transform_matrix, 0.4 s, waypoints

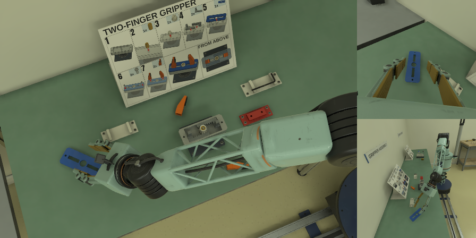R 1103 604 65, 71 6 -70, 9 -100 1, 80. Base. Camera 680 740 1244, 20 -31 -93, -85 -52 -1
matrix: 0.700 0.092 0.708 1.103 0.074 -0.996 0.056 0.604 0.710 0.013 -0.704 0.065; gripper: 0.080
base: 0.000 0.000 0.000

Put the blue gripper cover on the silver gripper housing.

matrix: 0.676 0.133 0.725 1.115 0.092 -0.991 0.096 0.612 0.731 0.002 -0.683 0.054
